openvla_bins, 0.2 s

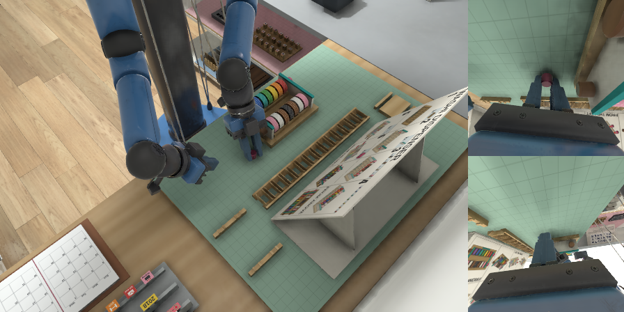R -55 20 895, 51 5 86, -67 -60 44, 0. L 50 -8 965, 23 81 54, 89 -40 22, 21. Base. Camera 832, -5 -55 -83

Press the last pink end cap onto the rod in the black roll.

128 128 128 128 128 128 0 128 122 121 128 126 127 0 128 128 128
